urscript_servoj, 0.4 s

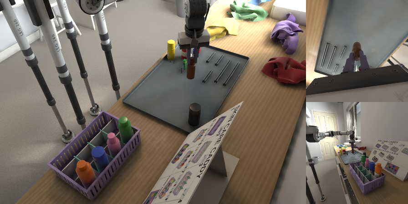R joints -61 97 88 111 83 90 0, 702 41 920, 0 0 -100, -77 -64 0, 17. Torso joints 615. Base. Camera 1036 -719 1554, -40 56 -73, 84 54 -5
servoj([-1.0639, 1.6936, 1.5273, 1.9353, 1.4410, 1.5663, -0.0012])
rq_move(216)
set_torso([0.615])
set_base([0.000, 0.000, 0.0000])

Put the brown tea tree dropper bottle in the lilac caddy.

servoj([-0.8981, 1.8212, 1.4295, 1.9558, 1.2805, 1.6057, -0.4700])
rq_move(255)
